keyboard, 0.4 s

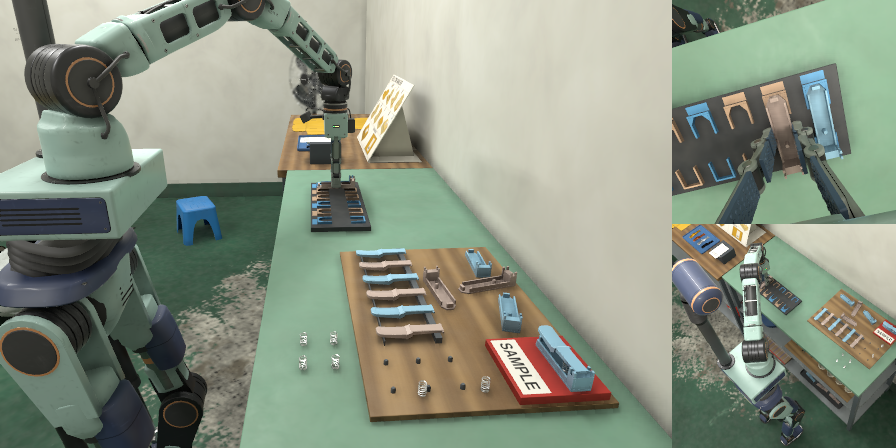R -2 381 1278, 0 100 0, -5 0 100, 25. Base. Camera 435, 0 38 93, 100 0 0

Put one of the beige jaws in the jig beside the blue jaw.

> d1 f10 x25
